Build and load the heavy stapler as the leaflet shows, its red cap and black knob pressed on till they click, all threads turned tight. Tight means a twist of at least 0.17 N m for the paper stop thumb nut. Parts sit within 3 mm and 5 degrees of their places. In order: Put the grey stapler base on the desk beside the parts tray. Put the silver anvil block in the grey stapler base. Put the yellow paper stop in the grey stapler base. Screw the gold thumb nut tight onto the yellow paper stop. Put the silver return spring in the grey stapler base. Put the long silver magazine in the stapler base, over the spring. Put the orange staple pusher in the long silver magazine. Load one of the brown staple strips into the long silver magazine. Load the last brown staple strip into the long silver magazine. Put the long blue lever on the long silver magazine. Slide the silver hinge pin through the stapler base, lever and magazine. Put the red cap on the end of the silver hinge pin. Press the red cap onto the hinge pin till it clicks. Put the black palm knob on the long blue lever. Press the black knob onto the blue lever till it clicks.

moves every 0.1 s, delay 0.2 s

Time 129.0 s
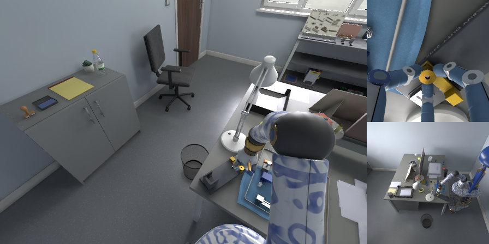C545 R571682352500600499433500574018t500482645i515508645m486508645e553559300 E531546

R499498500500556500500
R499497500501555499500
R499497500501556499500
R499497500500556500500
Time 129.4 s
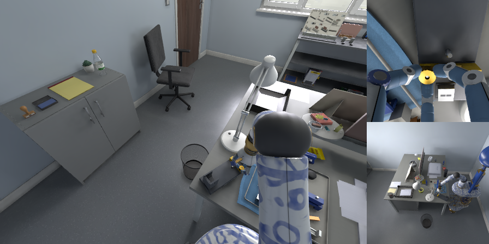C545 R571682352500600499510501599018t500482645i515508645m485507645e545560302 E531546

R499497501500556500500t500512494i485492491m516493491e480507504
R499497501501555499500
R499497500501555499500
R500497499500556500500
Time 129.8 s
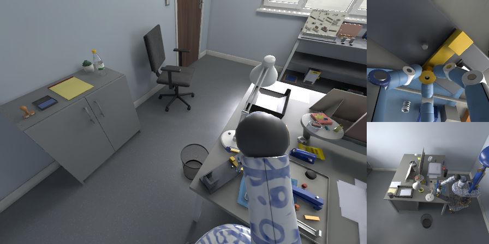C545 R571682352499600499581501558018t500482645i514508645m485508645e537563303 E531546

R500497500500556500500e480510503
R500497500501555499500
R500496500501556499500
R500496500500556499500
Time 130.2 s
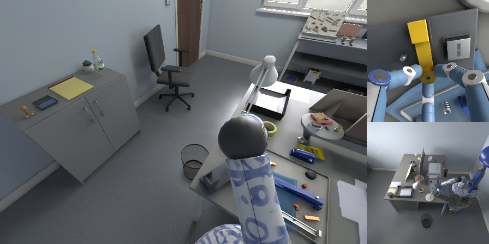C545 R571682352499600500598501479018t500483645i515509645m486508645e529568305 E531546

R500496500500556500500
R500496500501556500500i484492491m516491490e483513502
R500497499501556499500
R500496499500556499500
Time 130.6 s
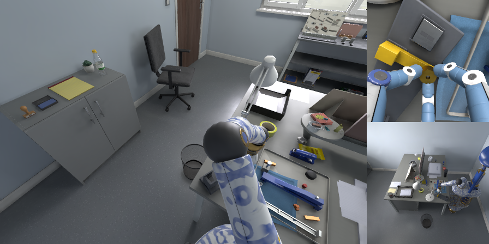C545 R571682352499600500549500413018t500483645i515509646m486509645e522573306 E531546

R501496500500556500500
R501496500500544500500
R500496500500521500500
hold
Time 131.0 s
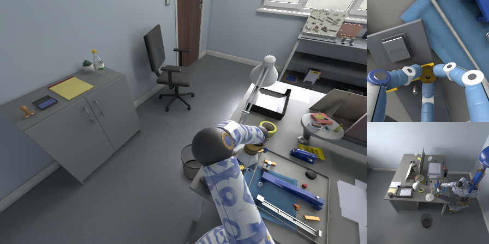C545 R571682352499600500468500405018t500483645i515509646m486509645e516579307 E531546

hold
Rt500508496i487493493m512493493
Rt500503499i496498498m504497498
Rt500499500i501500500m499500500
Rt500499500i501501500m499501500
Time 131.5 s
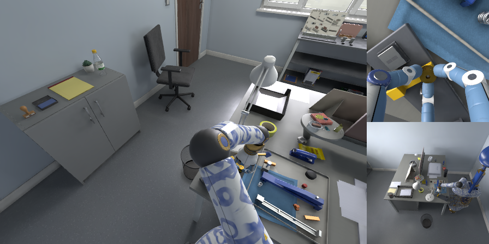C545 R571682352499600500451499413019t500483645i515509646m486509645e515580308 E531546

Rt500498500i501501500m499501500
R500500499t500498500i502501500m499501500
Rt500497500m498501500
Rt500499500
Rt500498500i502501500m497501500
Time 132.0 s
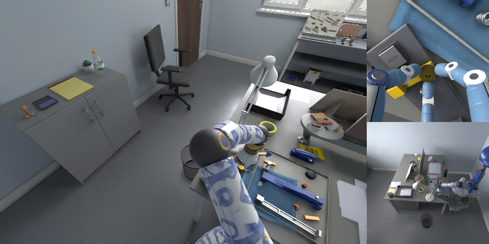C545 R571682352499600500451500413026t500479645i518511646m483511646e515579307 E531546

Rt500498501i502501500m497501500
R500499500500496500500i502501500
R500498500500477500500t500498501e502496499
R500497500500456500500i501501500
R500497499500446500500
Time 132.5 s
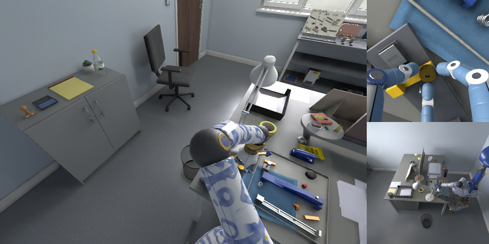C545 R571681352499600500457500410030t500477646i520512646m480512646e515579307 E531546

R501496499500444500500m499501500
R501496500499444500500e513486496
R500496500499445500500e512488496
R500498500500445501500e514487496
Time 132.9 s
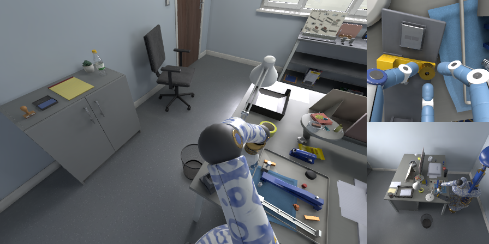C545 R571680352500600500535500406032t500476647i521512646m479512646e520573306 E531546

R500499499500444501500
R500500500500444500500
R500500500499445500500
R501499500499445500500
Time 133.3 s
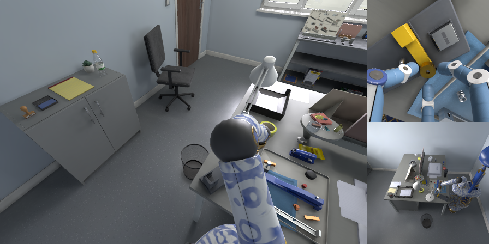C545 R571679352500600500596500473032t500476647i521512646m479513646e528566304 E531546

R501499500500445501500e517491496
R500500499500444501500
R499500500499444501500
R500500500499445500500
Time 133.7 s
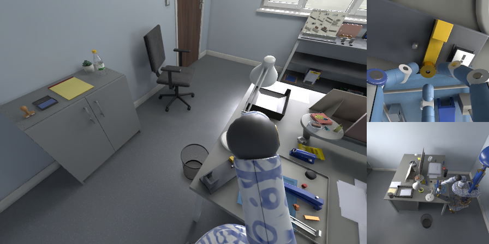C545 R571679352500600500590500544032t500476647i521512646m479513646e534563303 E531546

R500500500500445500500
R500500499500444501500
R501500500499445501500e516496497
R500500500499444501500
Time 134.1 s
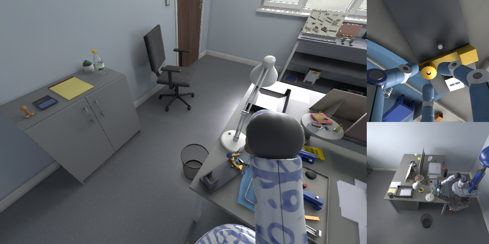C545 R571679352500600500527500596032t500476647i521512646m479513646e542560301 E531546

R499500500499444501500
R500500499500445500500
R501500500500444500500
R500500500500444501500e516498497
